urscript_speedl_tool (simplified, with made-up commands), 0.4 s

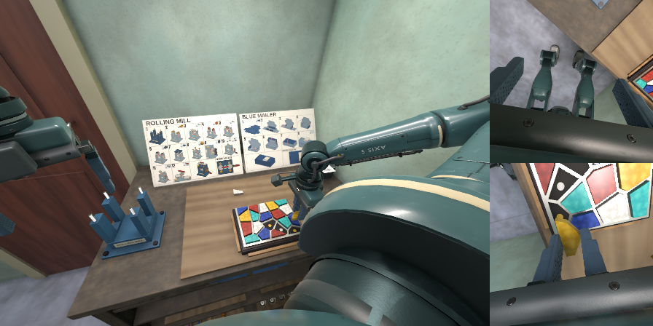R 169 420 332, 1 100 0, -23 0 97, 23. L -286 197 174, 0 100 0, 75 0 66, 110. Base. Head -41 35. Camera 533, 0 57 82, 100 0 0

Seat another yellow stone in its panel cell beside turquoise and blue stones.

right: speedl(in_tool([0.017, -0.028, 0.079, -0.01, 0.02, -0.02]), a=5)
right: rq_move(252)
left: speedl(in_tool([0.000, 0.000, 0.000, 0.00, 0.00, 0.00]), a=5)
left: rq_move(0)
set_base([0.000, 0.000, 0.000])
set_head([0.00, 0.00])
